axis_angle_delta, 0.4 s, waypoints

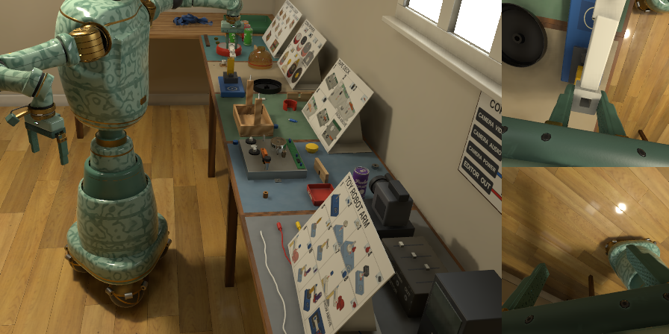R 127 -637 248, 1 1 -100, -94 35 0, 110. L 348 674 215, -1 0 -100, -96 -29 1, 31. Base. Camera 907 -1808 982, -15 86 -50, 98 20 6

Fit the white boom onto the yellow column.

right position: 0.0 0.0 0.0
left position: -0.6 1.3 0.3; rotation: 0.10 0.10 0.99 1.5; gripper: 2.1
base: 0.0 0.0 0.0
